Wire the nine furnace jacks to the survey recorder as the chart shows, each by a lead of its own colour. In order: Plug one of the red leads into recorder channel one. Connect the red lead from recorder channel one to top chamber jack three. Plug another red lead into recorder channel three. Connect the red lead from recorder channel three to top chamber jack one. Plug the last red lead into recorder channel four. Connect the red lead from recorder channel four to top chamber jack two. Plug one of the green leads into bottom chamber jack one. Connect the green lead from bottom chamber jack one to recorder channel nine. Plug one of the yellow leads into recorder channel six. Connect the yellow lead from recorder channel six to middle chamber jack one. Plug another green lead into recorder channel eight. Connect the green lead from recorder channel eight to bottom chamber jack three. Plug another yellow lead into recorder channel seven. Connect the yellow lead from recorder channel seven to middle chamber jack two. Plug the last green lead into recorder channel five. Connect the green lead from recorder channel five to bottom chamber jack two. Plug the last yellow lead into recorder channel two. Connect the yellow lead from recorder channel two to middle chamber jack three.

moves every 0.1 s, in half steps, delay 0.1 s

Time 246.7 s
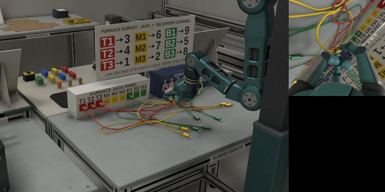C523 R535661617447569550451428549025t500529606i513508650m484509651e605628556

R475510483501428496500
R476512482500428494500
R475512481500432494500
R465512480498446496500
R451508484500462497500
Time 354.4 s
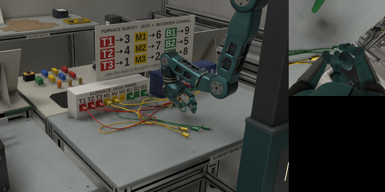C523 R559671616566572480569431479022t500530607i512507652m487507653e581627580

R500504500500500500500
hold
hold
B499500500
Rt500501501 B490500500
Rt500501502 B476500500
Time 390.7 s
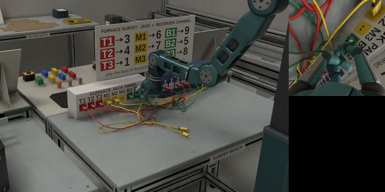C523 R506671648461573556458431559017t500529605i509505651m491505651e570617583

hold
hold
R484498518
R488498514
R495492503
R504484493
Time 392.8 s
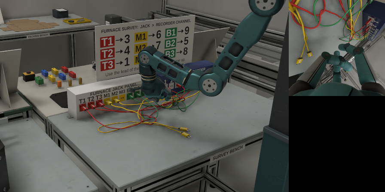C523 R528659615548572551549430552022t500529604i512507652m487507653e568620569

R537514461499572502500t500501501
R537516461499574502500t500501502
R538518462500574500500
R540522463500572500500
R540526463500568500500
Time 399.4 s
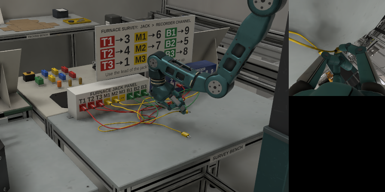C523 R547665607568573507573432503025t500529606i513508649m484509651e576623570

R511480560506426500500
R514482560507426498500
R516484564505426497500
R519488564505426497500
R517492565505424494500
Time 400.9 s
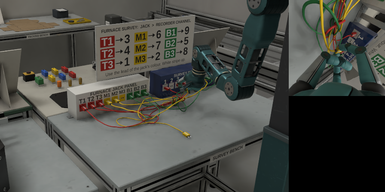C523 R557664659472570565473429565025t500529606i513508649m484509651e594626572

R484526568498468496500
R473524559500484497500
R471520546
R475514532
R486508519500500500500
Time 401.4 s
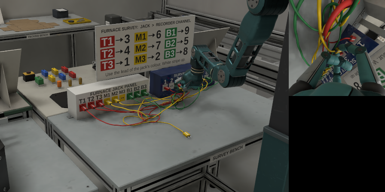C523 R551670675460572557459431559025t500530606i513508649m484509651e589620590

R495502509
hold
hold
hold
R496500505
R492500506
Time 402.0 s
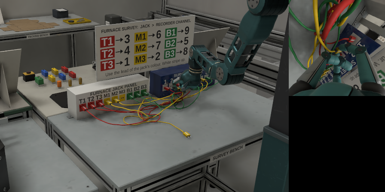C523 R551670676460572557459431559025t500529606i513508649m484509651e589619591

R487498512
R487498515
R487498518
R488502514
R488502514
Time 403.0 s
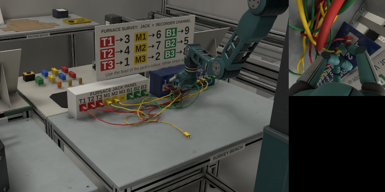C523 R547671681460572557459431559025t500529606i513508649m485509650e586615597

hold
Ri503502499m498501498
Ri507504499m493504499
R492502509i507504498m493504498
Ri507504498m492505499
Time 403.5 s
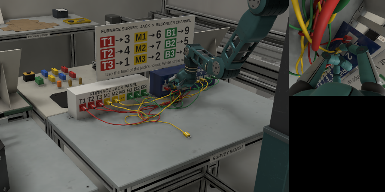C523 R546671682460572557459430559031t500529606i517510648m481511649e585615598

Ri506504502m496503502
Ri503502504m499501503
Ri499499503m504498502
Ri496498502m506496502
Ri496498502m504498502
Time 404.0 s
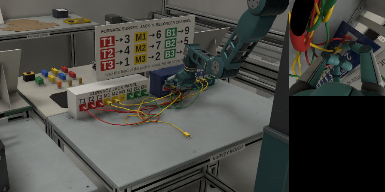C523 R546671682460572557459430559038t500530606i522513650m477513651e585615598

Ri499499503m499500501
Ri503502503m497502500
Ri507504502
Ri509505500m496502499
R501502496i507504498m495503499
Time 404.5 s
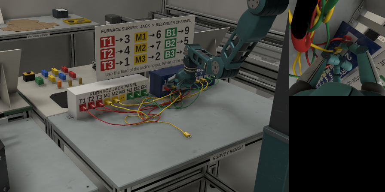C523 R546671682460572557459430559034t500529606i520511653m479512652e585615598

R505502488i507504498m494503499
R513502479i506504497m495503500
R516502472i505503499m496502501
R515500473i504502502m499501503
R511498481i498499503m503498503
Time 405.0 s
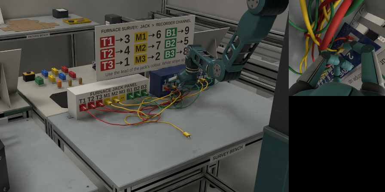C523 R548671678460572557459431559041t500529606i524514648m474515651e588618593

R507498492i494496502
Ri496498502m504498500
hold
hold
Ri492496501m509495499
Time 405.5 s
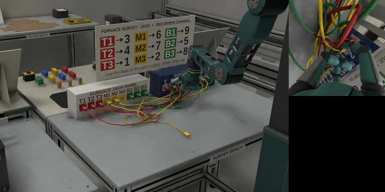C523 R549671676460572557459431559037t500529606i522513652m478513653e588619592

Rm509495500
Ri491495500m508495500
hold
hold
hold
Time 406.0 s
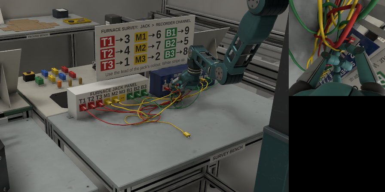C523 R549671676460572557459431559023t500529606i513508653m487507653e588619592

hold
Ri498499499m501499499
Ri497498499
Ri496498498
Ri496497498m502499499
hold
Ri495497497m503498498
R497500503i494497497m504498498
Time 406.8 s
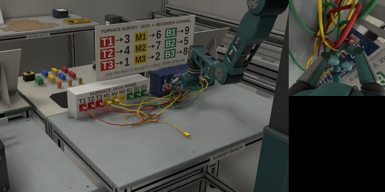C523 R549671676460572557459431559023t500529606i513507653m487507653e588619592

R495500506m505497498
R492498512
R487498518t500500499i499500500m501499500
R485496524m502499500
R482496530t500500501i498499499
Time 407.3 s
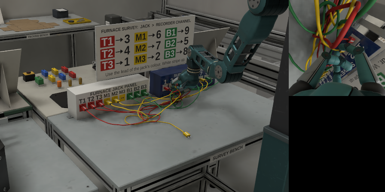C523 R549671677461573556458431560023t500529606i513508653m487507653e587617594

R482496532t500500501i497498499m502499500
R484498528m503498499
Ri496498499
hold
hold
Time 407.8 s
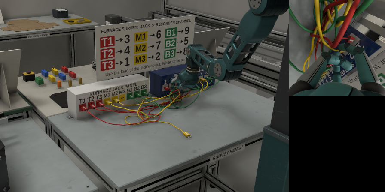C523 R548671678461573556458432560023t500529607i513507652m487507653e587616596

R484498521
R490498515
R496492505
R505484491502498501500
R514472475502492501500i499500500m501499499
R521464457503482500500i499500499m502499498
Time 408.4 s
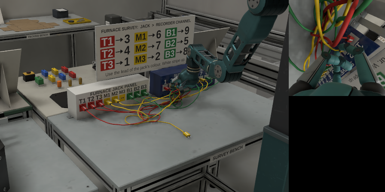C523 R549669677460572556458431559023t500530606i512507653m487508653e588619592

R521466442504466501500
R517472435504452501500i501500500m499500500
R512480434504438501500t500500499
R505486436506430500500
R504490437506428500500
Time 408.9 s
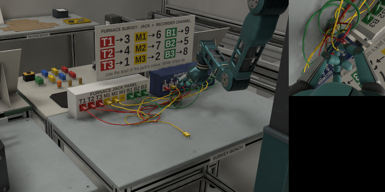C523 R553662662440570539440429536021t500529606i512507652m488507652e595623583

R503490436506428500500t500500501m500500501
R501490435504426498500
R500490433504426498500
R498494435503426497500t500500498
R497496436503428497500t500499497
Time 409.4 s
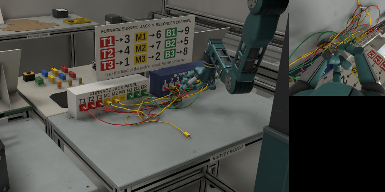C523 R553659644429570499430429489021t500529607i512507652m488507653e596624581

R494498437503426497500
R493500435503426497500
R492502432501426496500
R492504432501428496500t500501501
R490506433500428497500t500501502
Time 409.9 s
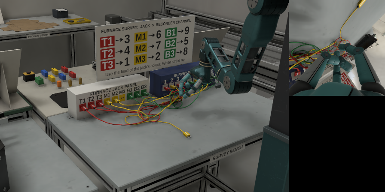C523 R552659626446573458449432448021t500529604i512507652m488507653e593624581

R488510431500428497500t500501502
R489512430500428497500
R491514428500428497500t500500501
R489516427498428496500t500499498
R488518426498428496500
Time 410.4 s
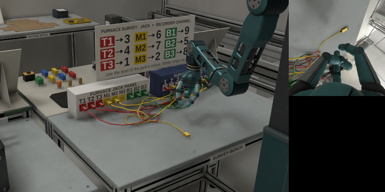C523 R550662607484574434489433427021t500530606i512507652m488507653e589625576

R486520424497428495500
R488522429497432495500
R491530440498446496500
R494534455497460497500t500500501
R497532473498478499500
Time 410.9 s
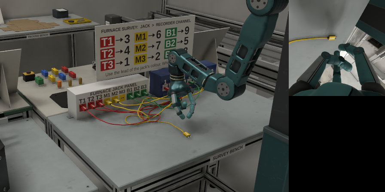C523 R549667591523572435525431432021t500529604i512507652m488507653e586625571

R498524490500490500500t500501502
R500514497
hold
Rt500500498
hold
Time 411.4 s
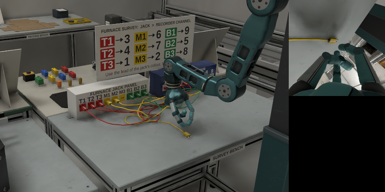C523 R548673587531572438532430435022t500530605i512507652m488507653e586626569

Rt500499498i509505500m492505499
hold
Rt500500501i508505500m491505500
hold
Rt500500502
Rt500500502
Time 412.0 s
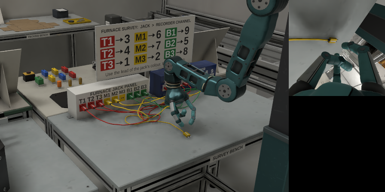C523 R549673587531572438532430435036t500529605i521512652m478513652e586626569

hold
hold
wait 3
R502508501
R503518500
R506530500
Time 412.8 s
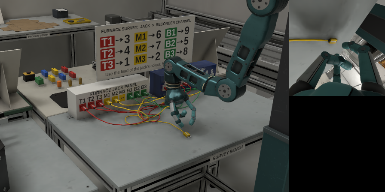C523 R549674588531572438532430435037t500529607i522513652m478513652e586626569

R506538500
R504536498
R501530498
R500520500
R500514500
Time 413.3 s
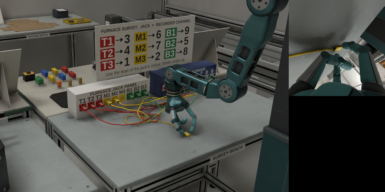C523 R550682587531572437531430436037t500529607i522513652m478513652e587626568

hold
hold
hold
Ri491495500m508496501
Ri484491492m516491492
Ri484491492m516491492
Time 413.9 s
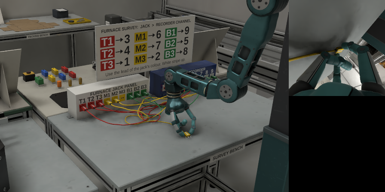C523 R550683587531572438532430436027t500529607i515509651m484510652e587626568

Ri485491491m516491491
Ri485491491m515491491
hold
hold
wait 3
R499496502
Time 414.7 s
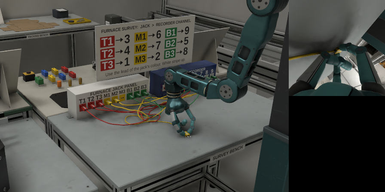C523 R550683587531572438532430435025t500529607i514508650m485509650e587626568

R499492502
R500482500
R500470500
R500456500500502500500
R497446503500506500500
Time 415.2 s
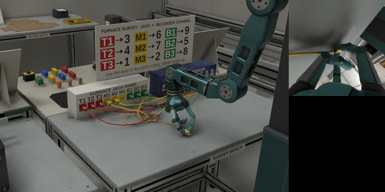C523 R549678587531572438532431435025t500529607i514508650m485509650e587626568

R491446511499520502500
R483452520500534503500
R476464527500550506500
R472474532500562506500
R471480533499570504500
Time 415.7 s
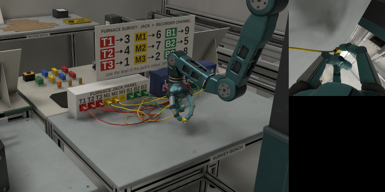C523 R546667591514573433518432429025t500529607i514508650m485509650e586626570

R468480533499572504500
R467482529499570504500
R467486529499570504500
R466488526499570504500
R466490526497572503500
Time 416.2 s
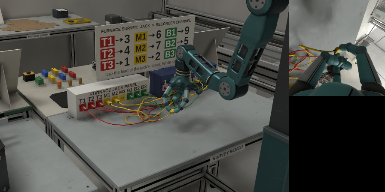C523 R535662600465572440472431433025t500529607i514508650m485509650e589626572

R465492525497572503500
R465494525496572505500
R462496523496572505500
R462498523495570503500
R459500523496570502500
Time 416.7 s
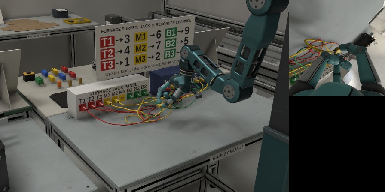C523 R525660607434569471440428464025t500529607i514508650m485509650e592627567

R459502523496572502500
R456504523496572502500
R456506523494572500500
R453508523494572500500
R453510523496572499500
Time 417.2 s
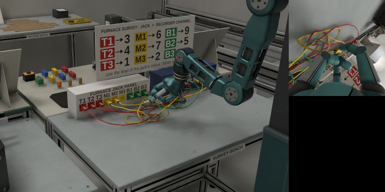C523 R514661614428568513432427509025t500529607i514508650m485509650e590627565

R451510523496572499500
R451512523494572498500
R451514526494568498500
R450516530495560496500
R452520540497544497500
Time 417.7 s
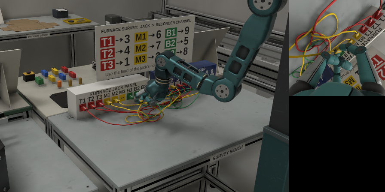C523 R502665621450571550450429550025t500529607i514508650m485509650e576623569

R455522546497528497500
R464524548498514499500
R470520543
R481514531
R486506519
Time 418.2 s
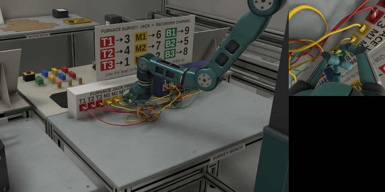C523 R493670632461572557458431559025t500529607i514508650m485509650e565617576

hold
hold
hold
hold
hold
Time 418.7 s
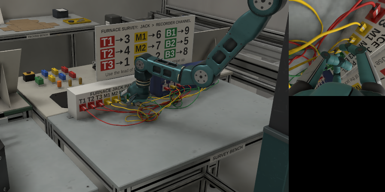C523 R491671634460572557458431559025t500529607i514508650m485509650e563615578

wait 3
R496498505
R495498509
R490498515
R487500518
R484498521
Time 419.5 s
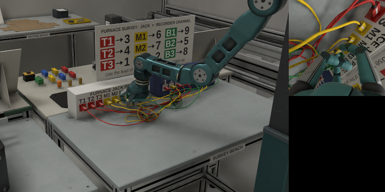C523 R490671636460572557458431559025t500529607i514508650m485509650e561614580

R487500518
R488500516
R490502515
R490502515
R491502513
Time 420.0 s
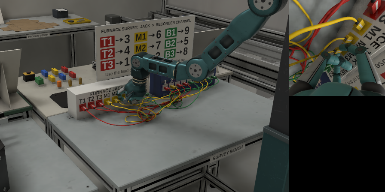C523 R487671639460572557458431559025t500529607i513508649m485509650e558611582

hold
hold
hold
hold
Ri503501499m498501499
Ri507504499m493504499
